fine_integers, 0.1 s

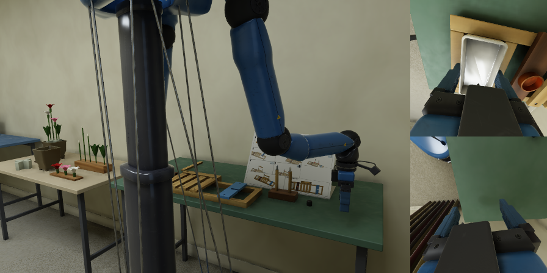R 480 -319 892, 0 0 -100, 90 43 0, 94. L 224 669 849, 0 1 -100, 32 -95 -1, 79. Base. Camera -507 -740 1306, 63 76 -17, 77 -64 -2
47999,-31901,89195,16756,26569,30,9369,22410,66910,84906,-30938,-5091,39,7860,0,0,0

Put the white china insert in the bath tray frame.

47983,-31937,89189,16757,26570,37,9369,22421,66896,84131,-30928,-5091,26,6882,12,5,0
